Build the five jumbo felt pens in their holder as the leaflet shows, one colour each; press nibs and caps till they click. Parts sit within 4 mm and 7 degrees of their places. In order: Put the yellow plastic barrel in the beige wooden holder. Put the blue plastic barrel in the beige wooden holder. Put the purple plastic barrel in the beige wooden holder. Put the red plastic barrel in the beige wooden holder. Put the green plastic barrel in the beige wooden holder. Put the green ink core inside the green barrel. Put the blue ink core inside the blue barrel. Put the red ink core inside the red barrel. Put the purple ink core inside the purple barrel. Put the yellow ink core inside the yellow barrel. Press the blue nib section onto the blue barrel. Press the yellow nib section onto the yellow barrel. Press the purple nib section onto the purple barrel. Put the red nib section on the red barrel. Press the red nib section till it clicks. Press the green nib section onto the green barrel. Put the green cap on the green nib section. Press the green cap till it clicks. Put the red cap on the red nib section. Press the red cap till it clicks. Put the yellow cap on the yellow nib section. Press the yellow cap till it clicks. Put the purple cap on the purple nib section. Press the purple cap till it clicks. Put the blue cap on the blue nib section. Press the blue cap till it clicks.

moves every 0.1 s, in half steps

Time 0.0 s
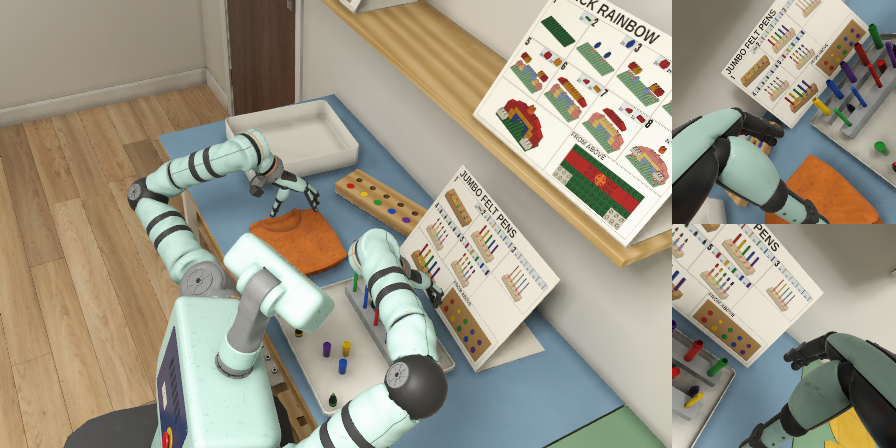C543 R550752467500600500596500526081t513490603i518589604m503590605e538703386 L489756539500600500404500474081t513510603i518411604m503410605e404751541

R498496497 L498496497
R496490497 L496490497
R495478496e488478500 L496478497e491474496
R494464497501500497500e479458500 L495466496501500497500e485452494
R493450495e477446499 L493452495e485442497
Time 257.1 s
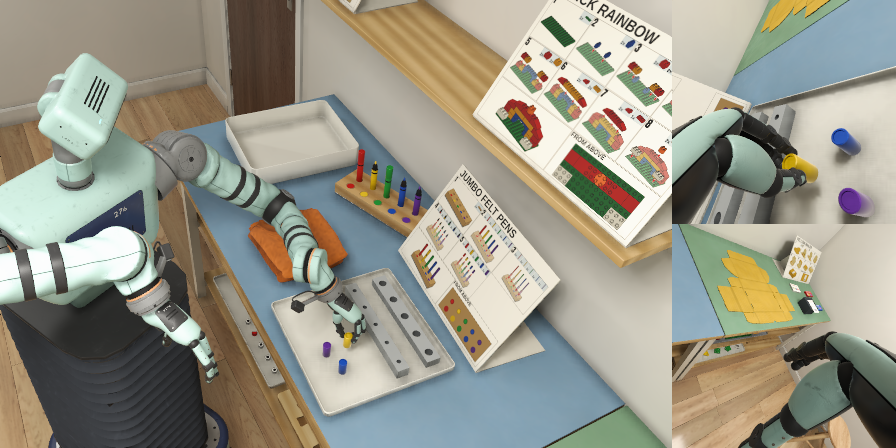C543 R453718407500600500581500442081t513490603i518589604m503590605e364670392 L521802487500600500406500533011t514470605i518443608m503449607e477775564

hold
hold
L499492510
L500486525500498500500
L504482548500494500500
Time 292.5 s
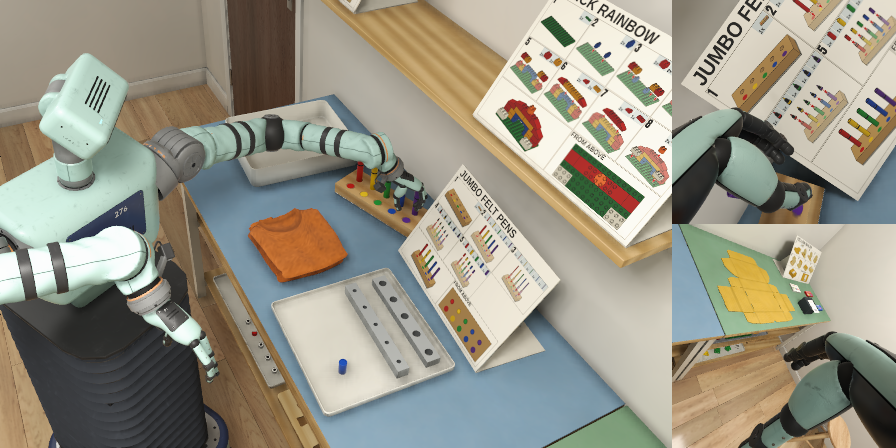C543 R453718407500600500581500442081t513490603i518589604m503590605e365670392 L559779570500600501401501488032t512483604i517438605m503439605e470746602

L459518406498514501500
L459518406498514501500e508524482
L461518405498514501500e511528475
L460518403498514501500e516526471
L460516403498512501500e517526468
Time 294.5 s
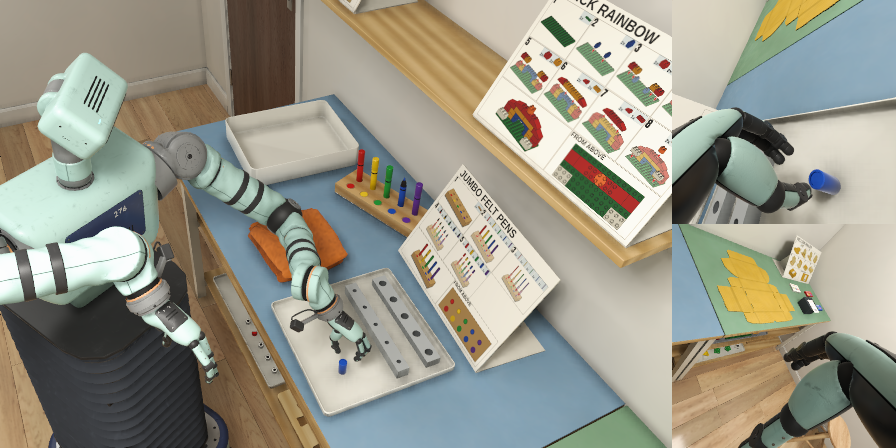C543 R453718407500600500581500442081t513490603i518589604m503590605e364669392 L521803474500600501406500533032t512483604i517438605m503439605e481773553

L495514491
L497502499
hold
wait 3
L499498503
hold
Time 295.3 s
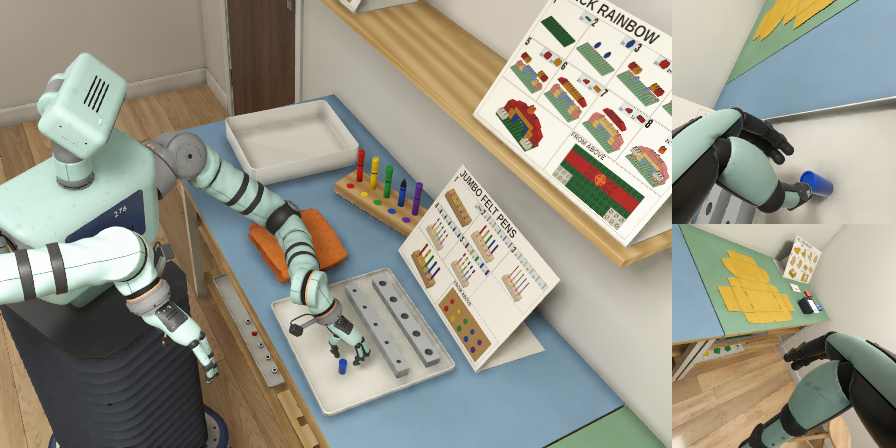C543 R453718407500600500581500442081t513490603i518589604m503590605e364670392 L521804473500600500406500533032t512483604i517438605m503439605e481774553

hold
hold
L491506505
L488518507
L490522506
L493520504
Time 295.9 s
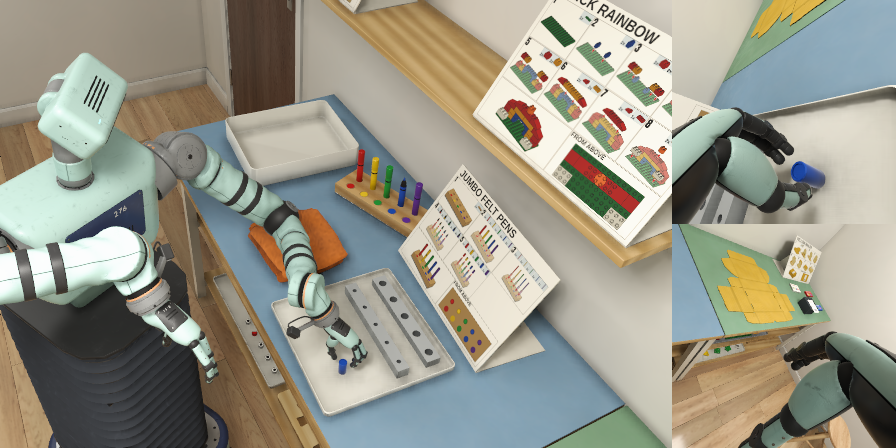C543 R453718407500600500581500442081t513490603i518589604m503590605e364670392 L520808474500600500406500533032t512483604i517438605m503439605e479775554

L497512502
L498502501
hold
hold
Lt501494501i500503501m500503501
Lt500495501i501503501
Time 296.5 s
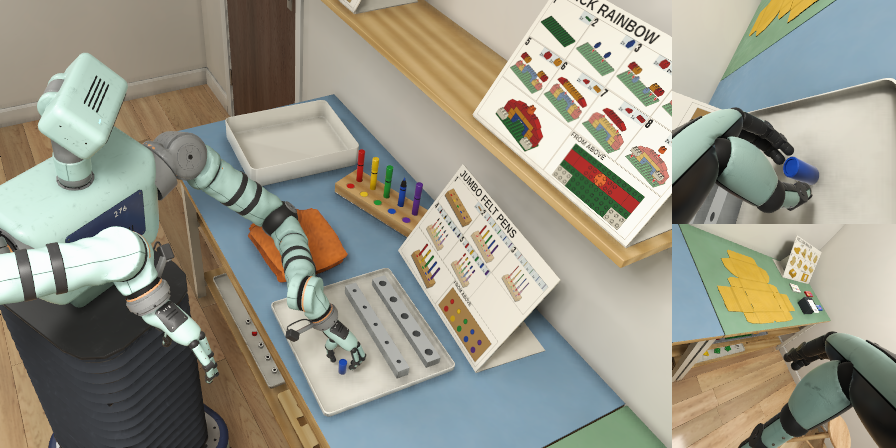C543 R453718407500600500581500442081t513490603i518589604m503590605e364669392 L519810474500600500406500533031t512483604i517439605m503439605e478776554

L498498501t500495501m500503501
Lt501493500i501503501m500503501
Lt501492499i500503500m500503500
Li500503500m500503500
L498496501i500503500m500503501
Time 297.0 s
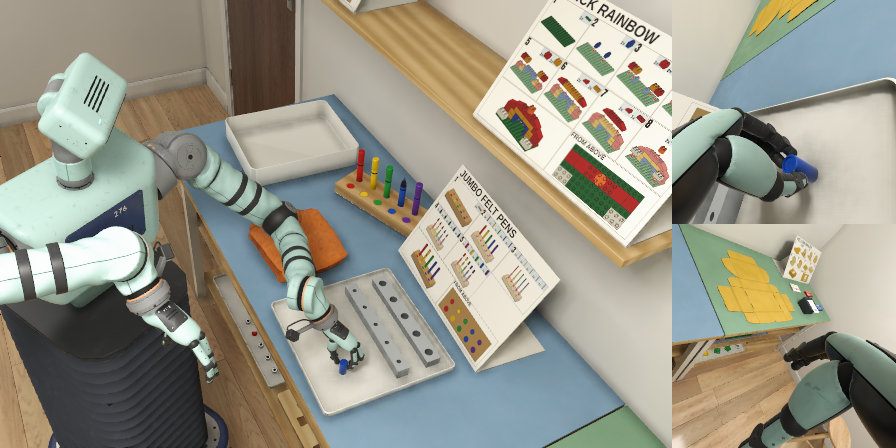C543 R453718407500600500581500442081t513490603i518589604m503590605e364670392 L519810474500600500406500533016t514472605i518443607m503444606e478776554

Lt500497499i500503500m500503500
Lt500494499m500504500
Lt500493499i500503500m500505499
Lt500492498
Lt500492498m500505499
